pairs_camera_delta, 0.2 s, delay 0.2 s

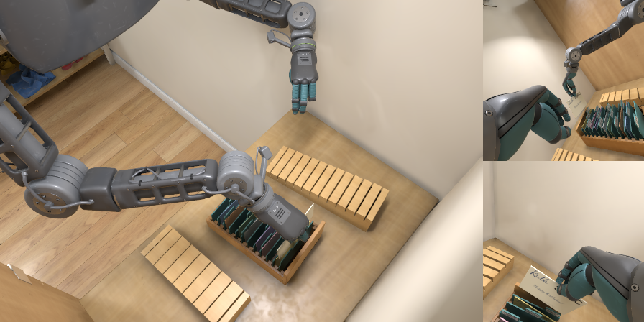R 119 152 854, 21 43 88, 75 50 -43, 0, tips 15 41 124, 24 53 125, 6 53 125, -10 43 56. L 146 -137 971, 5 88 48, 3 -48 88, 8, tips 15 -35 124, 24 -58 125, 6 -58 125, -10 -40 66. Base. Camera 1063, -7 -51 -86

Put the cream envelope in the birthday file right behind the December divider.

R: position x=+15 y=+5 z=+8 rotation rx=+0.0 ry=+0.2 rz=-0.2 grip=+1 thumb thumb_x=+1 thumb_y=+10 thumb_z=-3 index index_x=-1 index_y=-5 index_z=-2 middle middle_x=+0 middle_y=-5 middle_z=-2 ring ring_x=+0 ring_y=+0 ring_z=+0 | L: position x=+0 y=+0 z=+0 rotation rx=+0.0 ry=+0.0 rz=+0.1 thumb thumb_x=+0 thumb_y=+0 thumb_z=+0 index index_x=+0 index_y=+0 index_z=+0 middle middle_x=+0 middle_y=+0 middle_z=+0 ring ring_x=+0 ring_y=+0 ring_z=+0 | base forward=+0 left=+0 turn_left=+0.0
